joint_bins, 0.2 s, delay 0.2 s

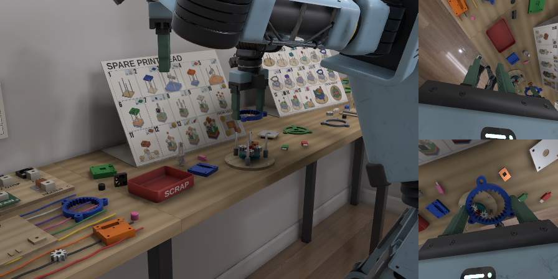R joints 106 16 -96 104 -95 84 -74, 410 -10 118, 0 0 -100, -30 -95 0, 83. L joints 122 71 -83 114 -78 106 -101, 407 368 300, 0 0 -100, 57 -82 0, 33. Torso joints 465. Base. Camera -152 1089 429, 51 -81 -30, -85 -53 0

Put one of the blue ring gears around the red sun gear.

127 130 128 125 129 127 123 170 127 123 127 124 127 128 129 77 128 112 132 142
